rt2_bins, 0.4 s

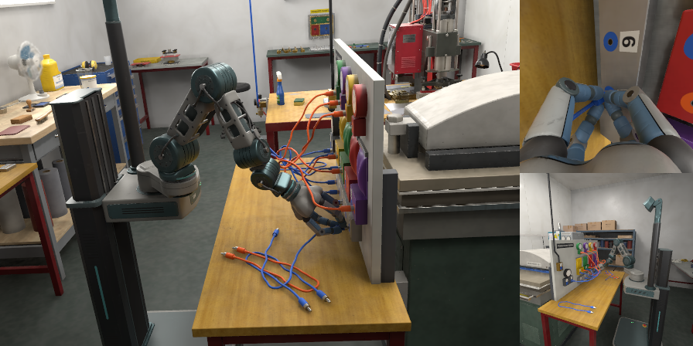R 635 -227 876, 77 0 -63, 45 -71 55, 9, tips 0 -19 154, 7 0 157, 0 9 157, -19 0 155. Base. Camera 522 -1462 1522, -8 93 -36, 100 6 -7

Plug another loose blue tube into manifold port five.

0 133 128 127 128 128 128 255 128 128 128 128 128 128 128 128 128 128 128 128 128 128 128
